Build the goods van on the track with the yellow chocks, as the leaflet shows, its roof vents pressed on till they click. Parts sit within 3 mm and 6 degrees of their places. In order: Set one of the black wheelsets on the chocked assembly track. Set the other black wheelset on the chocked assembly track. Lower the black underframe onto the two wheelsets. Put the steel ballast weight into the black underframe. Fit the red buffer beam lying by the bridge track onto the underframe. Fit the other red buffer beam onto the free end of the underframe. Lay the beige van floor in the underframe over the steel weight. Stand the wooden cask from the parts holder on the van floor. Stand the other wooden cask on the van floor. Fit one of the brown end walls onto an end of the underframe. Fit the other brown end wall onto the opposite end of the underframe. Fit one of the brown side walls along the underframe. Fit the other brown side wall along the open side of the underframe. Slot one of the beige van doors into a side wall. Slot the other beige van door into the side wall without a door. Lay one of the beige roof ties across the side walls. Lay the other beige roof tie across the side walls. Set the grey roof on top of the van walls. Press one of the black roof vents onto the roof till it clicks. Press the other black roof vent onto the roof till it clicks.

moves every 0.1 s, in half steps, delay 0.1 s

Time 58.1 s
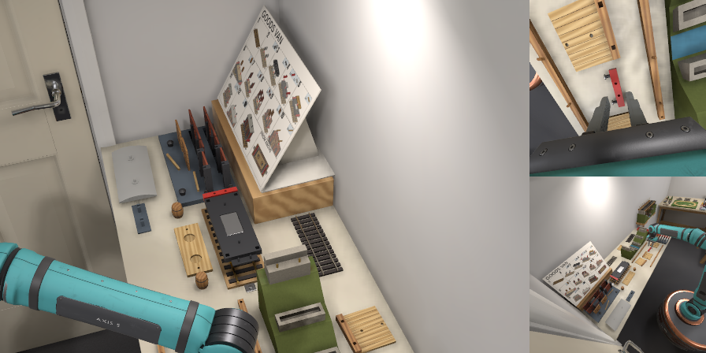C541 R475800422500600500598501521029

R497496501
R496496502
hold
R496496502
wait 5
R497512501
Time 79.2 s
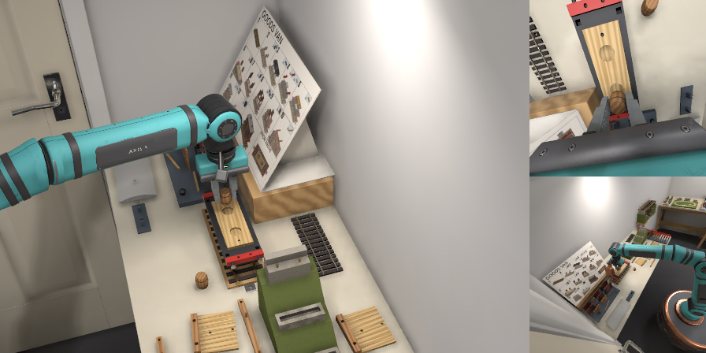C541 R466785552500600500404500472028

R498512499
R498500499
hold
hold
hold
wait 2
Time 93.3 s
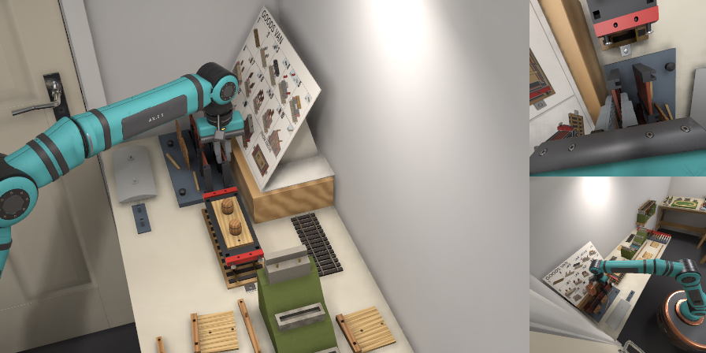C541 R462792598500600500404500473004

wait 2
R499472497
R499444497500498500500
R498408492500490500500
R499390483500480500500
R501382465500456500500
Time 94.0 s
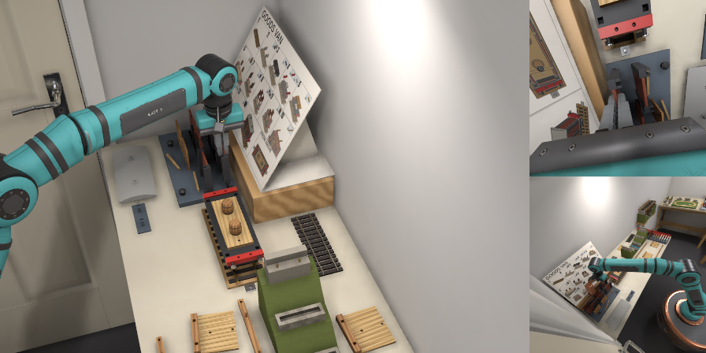C541 R462781598500600500405500469004

R500390448500432500500
R499414435500414500500
R497438431500408500500
R499462431500406500500
R501478432500408500500
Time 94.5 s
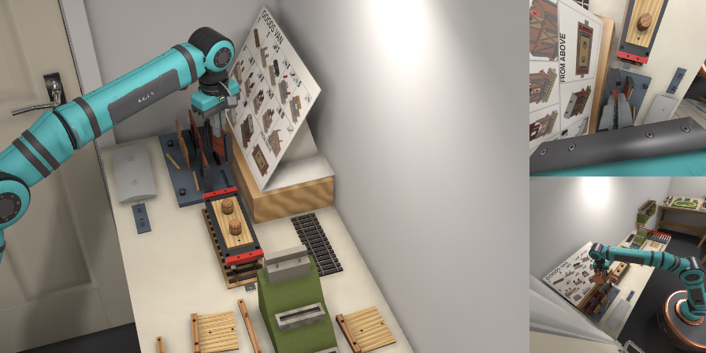C541 R462761586500600500438500422004

R498488440500418500500
R499494447498430499500
R497500453498436499500
R500510452498434499500
R500534452499436502500
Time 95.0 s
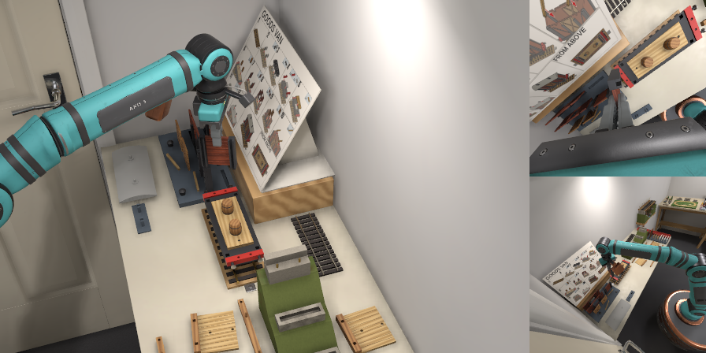C541 R462760573500600500495500400004

R499554454499442502500
R498564470500462500500
R498556484500480500500
R499534494
hold
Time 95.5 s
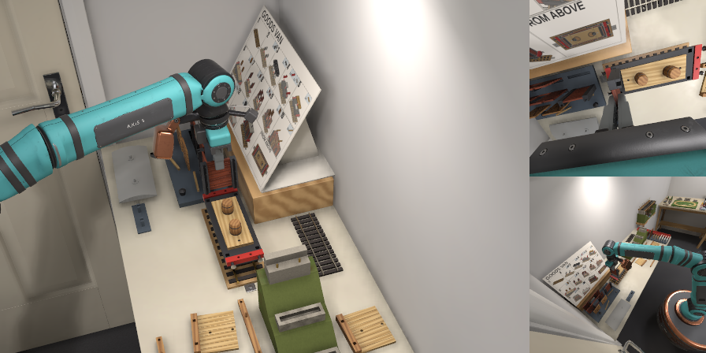C541 R462772566500600500528500404004

hold
hold
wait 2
R497496501
hold
hold
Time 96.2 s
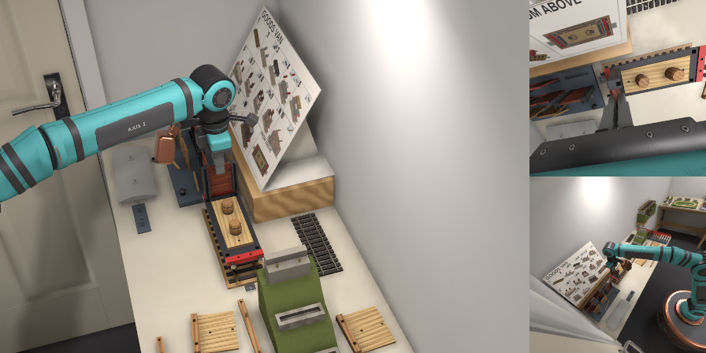C541 R462773566500600500528500404004

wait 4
R498500499
R500504500
R500506500
R500508500
R498508499
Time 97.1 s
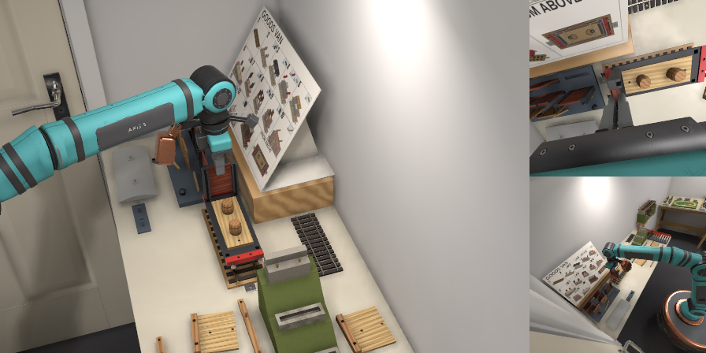C541 R462774567499600500528500404004

R498508499
R499508497
R499508497
R499510497
R498510499
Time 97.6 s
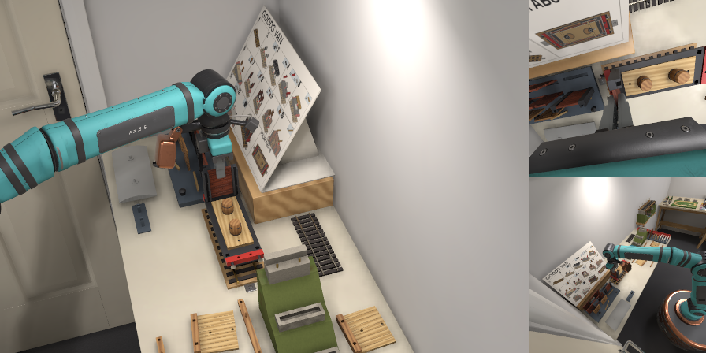C541 R463777566500600500528500404004

R498506499
R498502499
hold
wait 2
R498496499500500500514
hold
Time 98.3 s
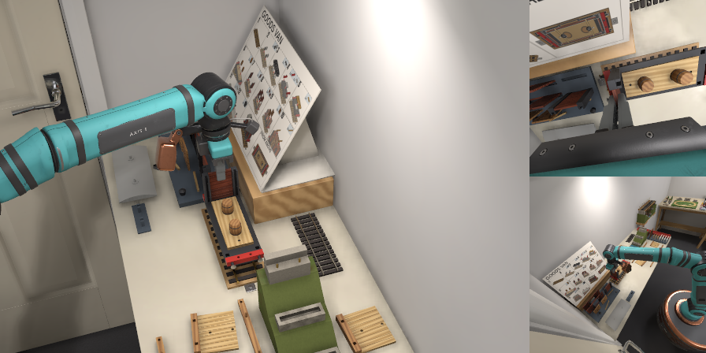C541 R463778567499600500528500404004

hold
hold
R499488497
R499468497
R496450502500508500500
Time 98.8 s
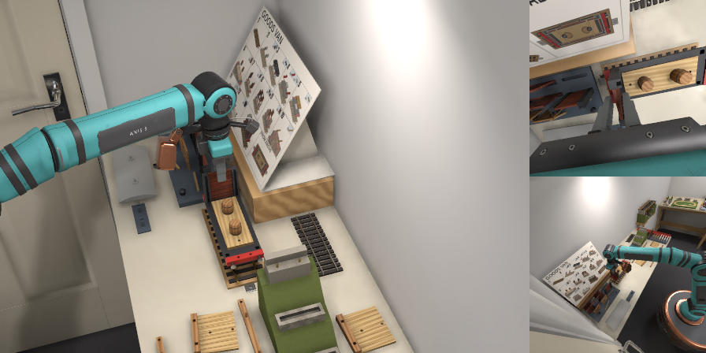C541 R463776566499600500528500404018

R491442513500524500500
R486454529501546498500
R480478542500566500500
R478500550500580500500
R477512554500586500500
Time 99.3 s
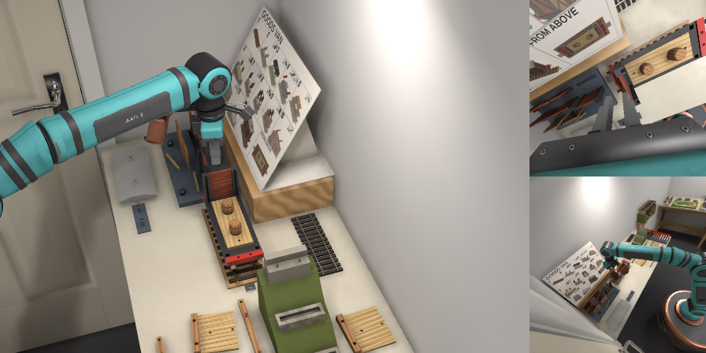C541 R460769573500600500490500400018

R477514554500586500507
R474514555500586500500
R475514553501586498500
R475514553501588498500
R476514551503586499500
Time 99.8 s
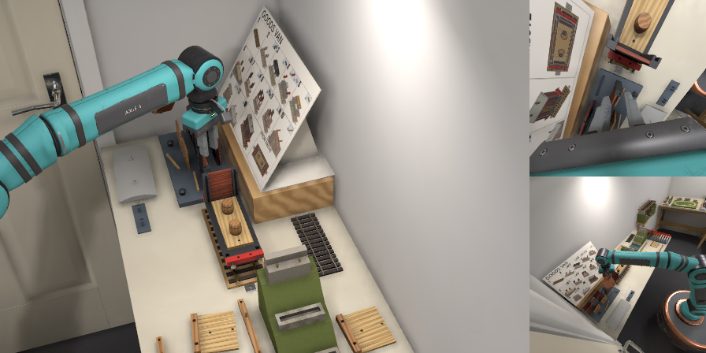C541 R454773586500600499429500430025

R479518548503580499500
R481526540503566499500
R485534526500546500500
R490532515500528500500
R497518505
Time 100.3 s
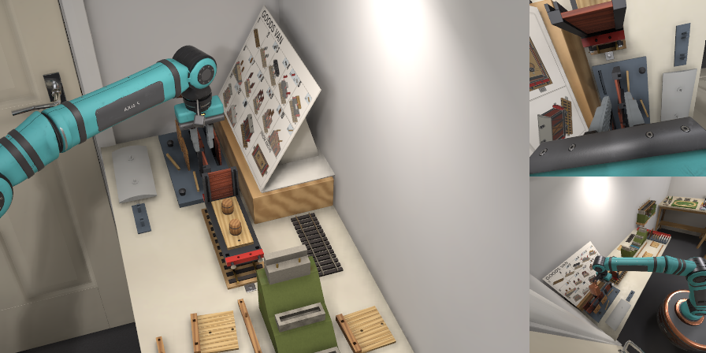C541 R451780595500600499404500471025

R498504499
hold
hold
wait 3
R500496496
hold
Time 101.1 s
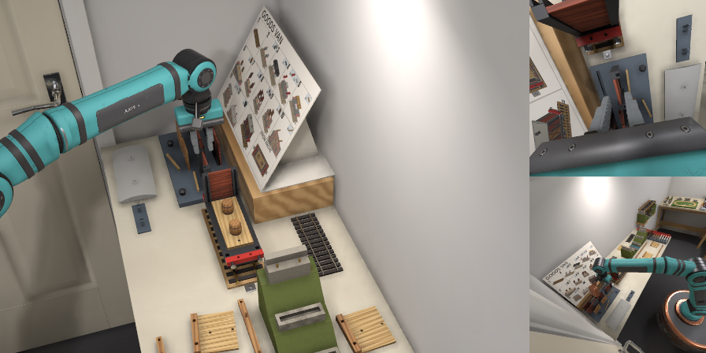C541 R451780595500600500404500472025

hold
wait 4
R499514497
R499530497
R499544497
R498544499
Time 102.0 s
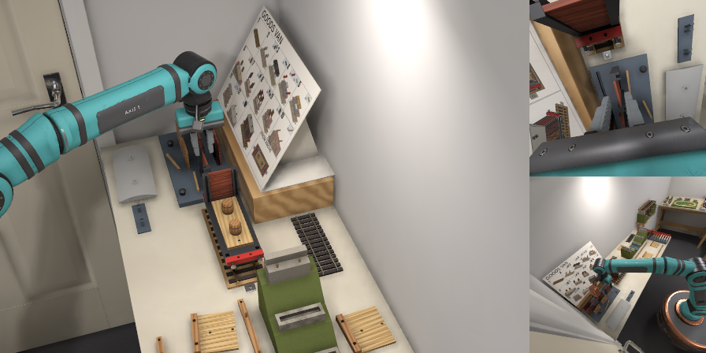C541 R451784595500600500404500472025

R498538499
R499530497
R499516497
R499506497
hold
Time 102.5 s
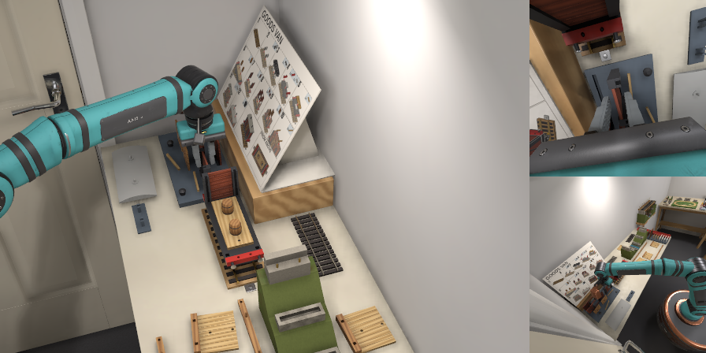C541 R451792595500600500404500472025

R499496497502500501475
hold
hold
hold
hold
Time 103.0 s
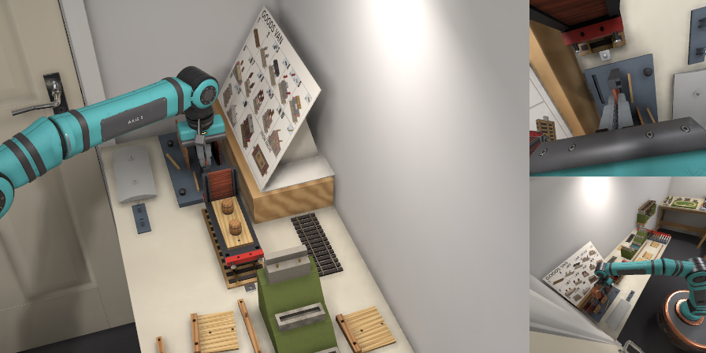C541 R451792595500600500404500472004

hold
R499476497
R499450497
R499416497
R499396497
R500378496
R502370489500504500500
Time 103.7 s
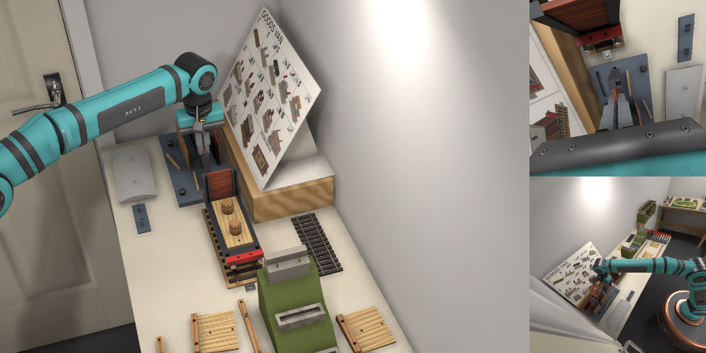C541 R451777595500600500404500472004

R507368474500514500500
R512374455500526500500
R523394427500544500500
R531418404498558499500
R538452382498568499500
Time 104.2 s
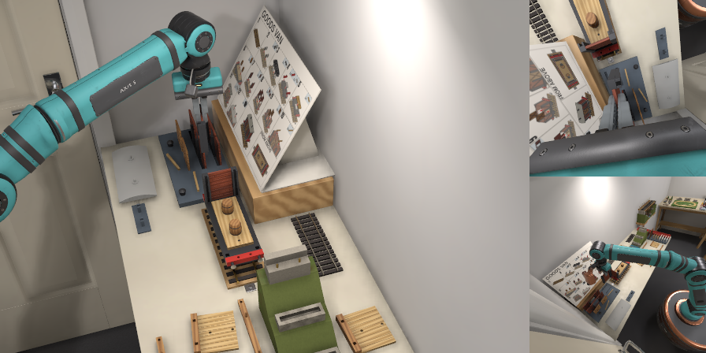C541 R454750586500600501400500492004

R541478374500574500500
R541498370500576500500
R541508370500578500500
R540514371498576499500
R540516371498576499500
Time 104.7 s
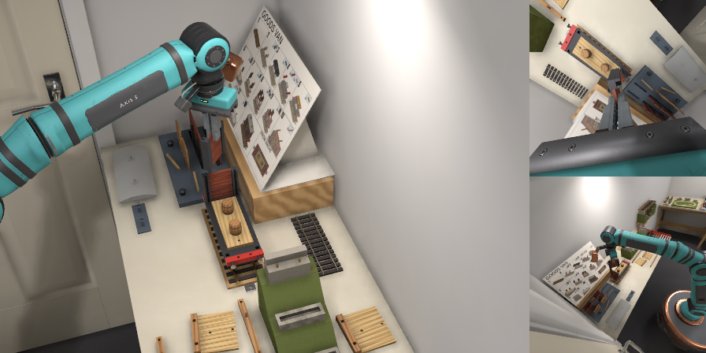C541 R463747558499600501413499549004

R542518372498576499500
R541524374498576499500
R537542383498570499500
R533562397498560499500
R524584425498544499500
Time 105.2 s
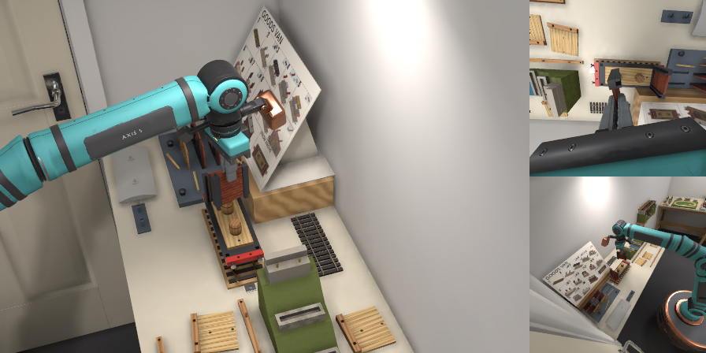C541 R473754529500600500456500590004

R514594452498528499500
R504584479
R500564493500504500500
R498534499
hold
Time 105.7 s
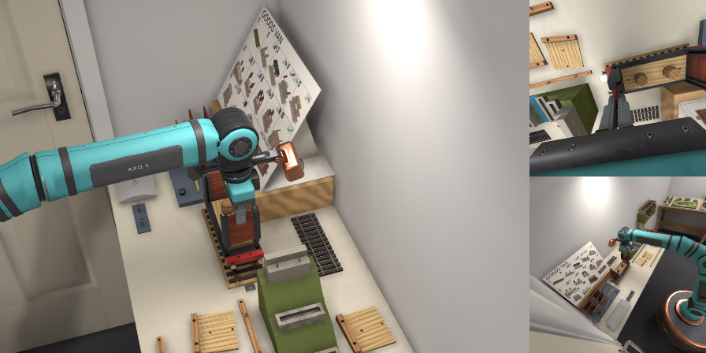C541 R476772521500600500472500596004

R497500501
hold
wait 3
R496498502
hold
hold
